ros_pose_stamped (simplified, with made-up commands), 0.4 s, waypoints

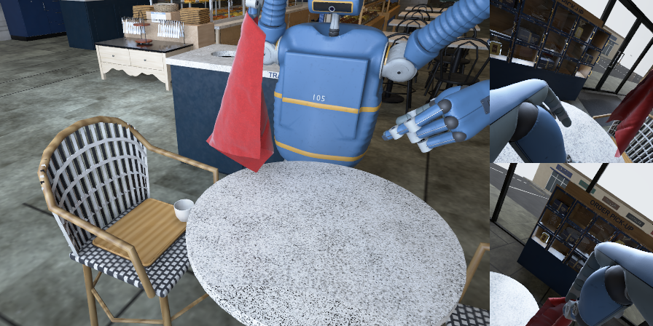R 755 -30 1276, 23 3 -97, 96 13 23, 0, tips 26 65 197, 30 88 199, 11 72 101, -19 69 90. L 681 345 1018, -14 -81 -57, -99 17 0, 54, tips 27 -20 198, 27 -130 200, 11 -70 120, -18 -65 107. Camera 1571 354 1345, -79 -39 -48, -45 90 1
right_pose: {position: {x: 0.7549, y: -0.0295, z: 1.2759}, orientation: {x: 0.652, y: 0.749, z: 0.086, w: 0.080}}
right_gripper: {position: 0.0000}
right_thumb: {thumb_x: 0.0264, thumb_y: 0.0646, thumb_z: 0.1970}
right_index: {index_x: 0.0302, index_y: 0.0881, index_z: 0.1990}
right_middle: {middle_x: 0.0111, middle_y: 0.0723, middle_z: 0.1011}
right_ring: {ring_x: -0.0186, ring_y: 0.0688, ring_z: 0.0901}
left_pose: {position: {x: 0.6806, y: 0.3448, z: 1.0181}, orientation: {x: 0.571, y: -0.678, z: 0.297, w: 0.354}}
left_gripper: {position: 0.0536}
left_thumb: {thumb_x: 0.0265, thumb_y: -0.0203, thumb_z: 0.1979}
left_index: {index_x: 0.0266, index_y: -0.1296, index_z: 0.1999}
left_middle: {middle_x: 0.0107, middle_y: -0.0702, middle_z: 0.1200}
left_ring: {ring_x: -0.0183, ring_y: -0.0646, ring_z: 0.1067}

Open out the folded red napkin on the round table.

right_pose: {position: {x: 0.7440, y: 0.0680, z: 1.2739}, orientation: {x: 0.579, y: 0.806, z: 0.097, w: 0.072}}
right_thumb: {thumb_x: 0.0286, thumb_y: 0.0853, thumb_z: 0.1892}
right_index: {index_x: 0.0334, index_y: 0.0683, index_z: 0.1912}
right_middle: {middle_x: 0.0110, middle_y: 0.0723, middle_z: 0.1013}
right_ring: {ring_x: -0.0186, ring_y: 0.0689, ring_z: 0.0899}
left_pose: {position: {x: 0.6815, y: 0.3453, z: 1.0180}, orientation: {x: 0.569, y: -0.679, z: 0.299, w: 0.355}}
left_thumb: {thumb_x: 0.0267, thumb_y: -0.0202, thumb_z: 0.1979}
left_index: {index_x: 0.0266, index_y: -0.1293, index_z: 0.2000}
left_middle: {middle_x: 0.0107, middle_y: -0.0702, middle_z: 0.1201}
left_ring: {ring_x: -0.0183, ring_y: -0.0646, ring_z: 0.1068}
